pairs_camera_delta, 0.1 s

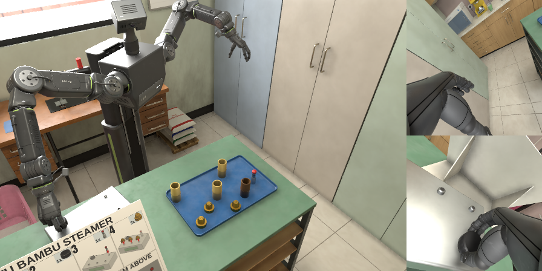R -479 293 990, 1 79 62, 46 54 -70, 31, tips 12 16 104, 21 58 105, 5 60 106, -8 33 52, -18 33 47. L 183 -406 1536, 2 78 62, -89 -27 36, 81, tips 13 10 103, 18 -89 104, 3 -90 105, -11 -90 102, -24 -88 86. Base. Camera 929, -2 -79 -62

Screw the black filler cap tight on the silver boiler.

R: position x=+0 y=-1 z=+1 rotation rx=+0.2 ry=+2.8 rz=+2.0 grip=-15 thumb thumb_x=+3 thumb_y=+32 thumb_z=-11 index index_x=-3 index_y=-19 index_z=-6 middle middle_x=-1 middle_y=-19 middle_z=-8 ring ring_x=+0 ring_y=+0 ring_z=-1 little little_x=+0 little_y=+0 little_z=-1 | L: position x=+0 y=+0 z=+0 rotation rx=-0.1 ry=+0.0 rz=+0.0 | base forward=+0 left=+0 turn_left=+0.0
